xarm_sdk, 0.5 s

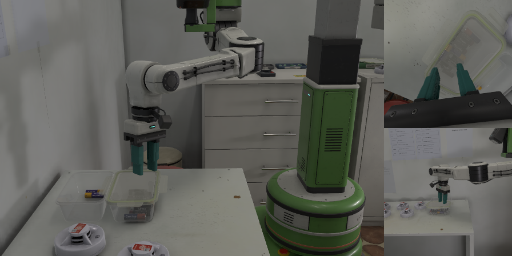R 563 587 92, 4 9 -99, 67 73 10, 36. Camera 447 1468 478, 0 -95 -31, -100 1 -1
arm.set_servo_cartesian([563.3, 587.0, 91.7, 174.5, -1.9, 137.7])
arm.set_gripper_position(326)

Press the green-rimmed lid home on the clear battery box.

arm.set_servo_cartesian([543.4, 544.6, 78.6, 179.8, 0.1, 137.6])
